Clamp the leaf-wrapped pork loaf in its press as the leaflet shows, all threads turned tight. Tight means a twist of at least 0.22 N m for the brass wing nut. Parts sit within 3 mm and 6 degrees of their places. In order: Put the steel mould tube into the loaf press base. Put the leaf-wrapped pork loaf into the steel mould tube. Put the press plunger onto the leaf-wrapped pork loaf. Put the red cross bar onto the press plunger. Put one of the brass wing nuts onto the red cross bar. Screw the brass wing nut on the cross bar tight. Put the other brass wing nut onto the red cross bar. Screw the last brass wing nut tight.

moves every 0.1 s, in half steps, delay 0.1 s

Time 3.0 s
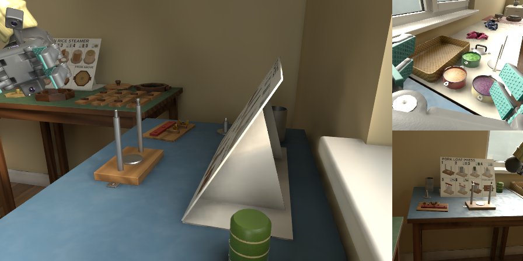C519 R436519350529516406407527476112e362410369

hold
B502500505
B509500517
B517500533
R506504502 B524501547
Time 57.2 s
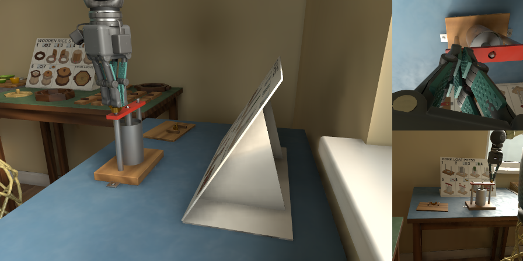C519 R457536408502600501565498576003e444431297

R501500498502602501500e499502497
R501498498502576501500
R499494497502536501500
hold
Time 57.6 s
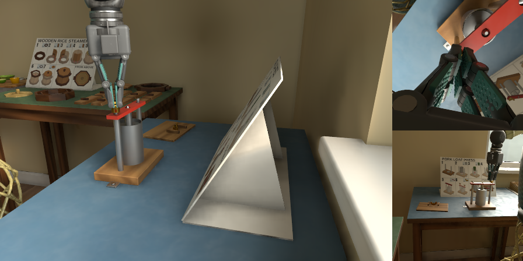C519 R457536408501600500597499525003e444431297

hold
R500496500502500501540
R499498502502500501540
R499498502503500499540
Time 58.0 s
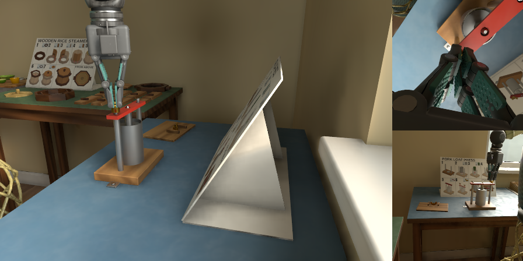C519 R457536408501600501597499523003e444431297

R499498502501494498540
R499498502500458500540e499504497
R499500502500418500531
R502502501500402500500e499504497
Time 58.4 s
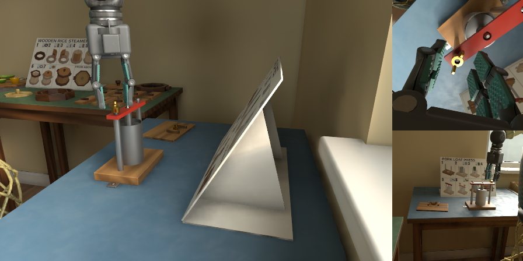C519 R457535408501600501590498544050e444431297

R500500500498400499500e501508498
R500500500498398499500
R499500502500398500500e500500500
R499500502498398499500e500506496
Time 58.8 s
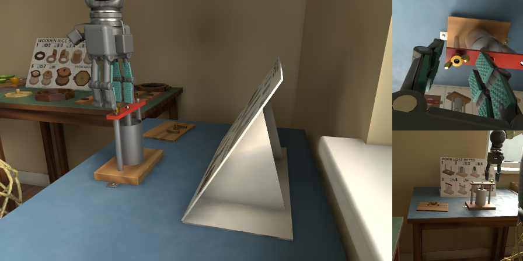C519 R457536408501600501534498594050e444431297

R500500500499398497500
R500498500499398497500e498500499
R499498502498400499500
R499500502498400499500e501506498
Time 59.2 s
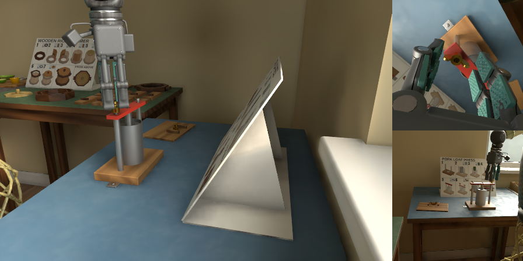C519 R457536408501600501458499591050e444432296

R502500501498400499500
R500500500498398499500e501504498
R500498500498398499500
R500500500500398500500e498502499
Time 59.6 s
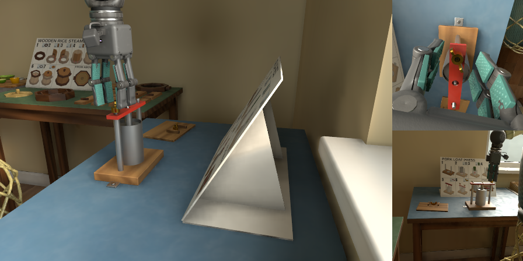C519 R457536408501600501407501537050e444432296

R502500501500398500500e499504497
R500500500499400497500e499506497
R499498502499400497500
R499500502498398499500e500500500
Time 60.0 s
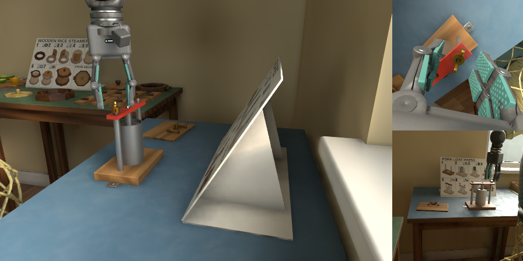C519 R457536408501600502408502462050e444433296

R499500502498398499500
R500500500498398499500e500506496
R500498500498398499500
R500500500500400500500e499502497
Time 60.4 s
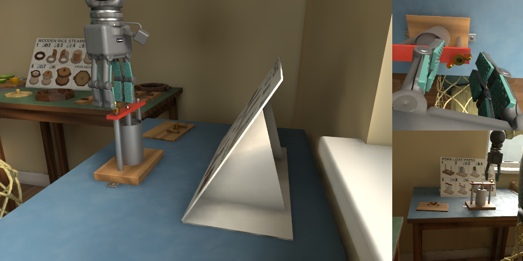C519 R457536408501600501461502408050e444433296

R499500502500400500500e499504497
R500500500499400497500
R500500500499398497500e500502500
R499498502498398499500
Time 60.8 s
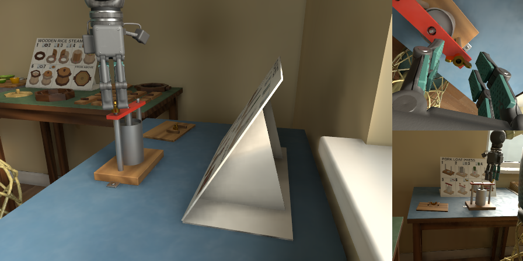C519 R457536408501600501535501406050e444432296

R500500500498398499500e500502500
R500500500498400499500e499506497
R500500500500408500460
R500500500500446500460
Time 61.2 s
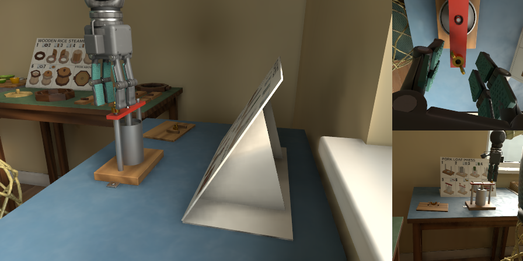C519 R457536408501600501590499457050e444433296

R499500502500482500460
R499500502500498500473
hold
hold
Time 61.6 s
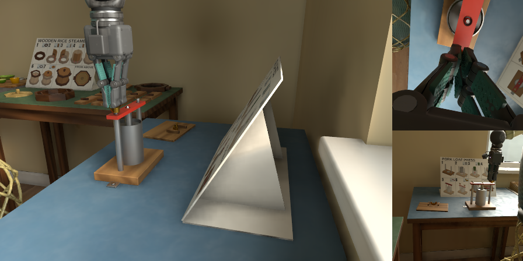C519 R457536408501600501596499472004e444433296

hold
hold
R499498502500544500500e501506498
R499498502502586501500
R499498502502602501500e500500500
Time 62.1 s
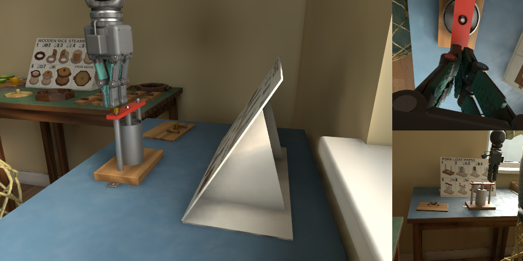C519 R457536408501600501588499452003e444433296

R498498503502602501500e500502500
R498498503502602501500e499502497
R498500503502604501500
R498500503502604501500e500500500
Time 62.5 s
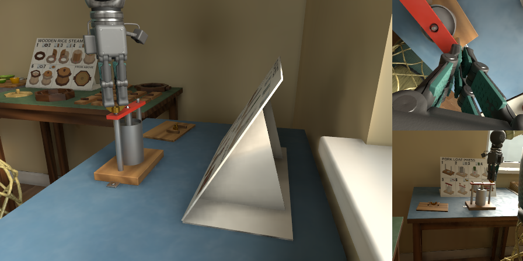C519 R457536407501600501529501404003e444433296

R498500503502602501500e499504497
R498500503503602502500e499504497
R497500505503604502500e500500500
R497500505503604502500e500502500
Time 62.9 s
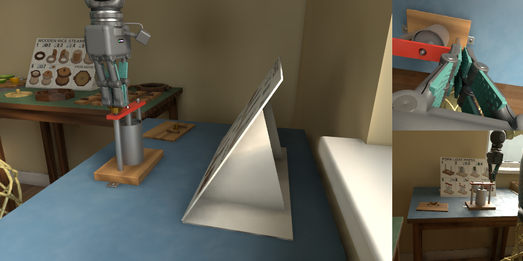C519 R457536407502600501455502411003e444433296

R497500505503602502500e499504497
R497500505503602502500e499504497
R498500506505604503500e499506497
R498500506505604503500e499506494
